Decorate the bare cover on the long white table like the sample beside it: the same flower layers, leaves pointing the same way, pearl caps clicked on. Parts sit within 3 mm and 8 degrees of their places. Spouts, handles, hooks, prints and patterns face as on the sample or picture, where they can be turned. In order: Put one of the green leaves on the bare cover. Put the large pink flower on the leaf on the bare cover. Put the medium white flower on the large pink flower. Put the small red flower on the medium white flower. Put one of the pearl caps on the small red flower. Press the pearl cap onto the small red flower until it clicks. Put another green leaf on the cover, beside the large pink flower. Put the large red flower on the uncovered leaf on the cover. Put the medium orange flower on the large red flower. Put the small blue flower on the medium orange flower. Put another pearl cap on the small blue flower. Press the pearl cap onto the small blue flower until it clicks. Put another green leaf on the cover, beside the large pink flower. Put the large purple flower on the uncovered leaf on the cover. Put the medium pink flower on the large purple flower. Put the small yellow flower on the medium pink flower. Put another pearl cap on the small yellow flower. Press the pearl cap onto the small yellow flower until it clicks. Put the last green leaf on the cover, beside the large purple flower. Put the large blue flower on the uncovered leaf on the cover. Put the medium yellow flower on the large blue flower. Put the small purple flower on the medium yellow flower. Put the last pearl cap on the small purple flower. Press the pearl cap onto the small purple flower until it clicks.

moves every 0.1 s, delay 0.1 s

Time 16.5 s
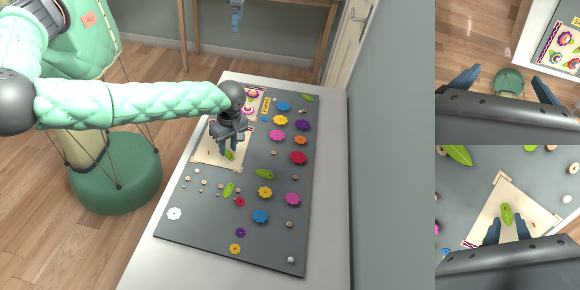C546 R509682409500600500415500448031e405584350 L520641543500600500479500402110e490600665

R518488510500498500500
R527492514500498500500
R536495519500497500500
R539497520
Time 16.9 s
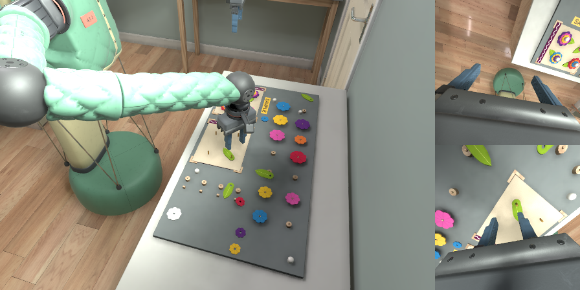C546 R518678414500600500416500445058e415582355 L520641544500600500479500402110e490600665

R541498521499498500500e546500528
R541498521499498499500e546501530
R541498521500497499500e545504531
R540498520500497499500
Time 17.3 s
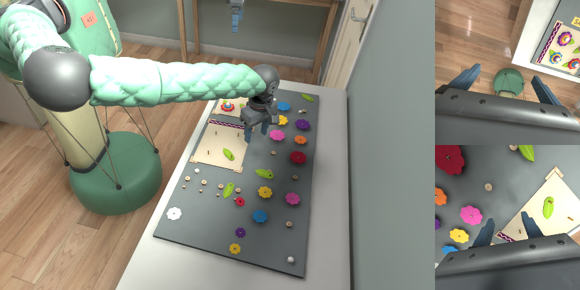C546 R535678422500600500418500443058e431581366 L520641544500600500479500402110e490600665

R535499518
R528502514500498500500
R517503508500497500500
R508504505
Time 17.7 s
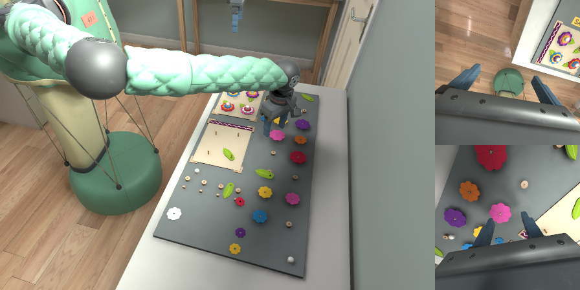C546 R548678428499600500420500440058e441583373 L520641544500600500479500402110e490599665

R502504501500499499500
R499503500500499499500
hold
hold
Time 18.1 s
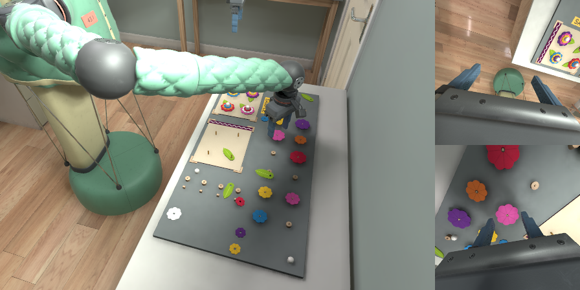C546 R551680429500600500421500438058e443584375 L520641544500600500479500402110e490599666

hold
hold
hold
hold
hold
hold
R499499500
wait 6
R500502499500499500500
R500505499
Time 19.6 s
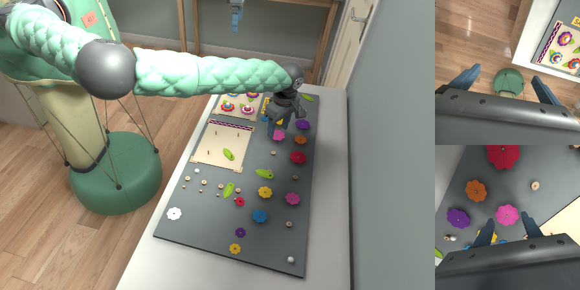C546 R551681429500600500422500438058e443585375 L520641544500600500479500402110e490599666

R500507500500499500500
R499506500
R499504500
R499502500
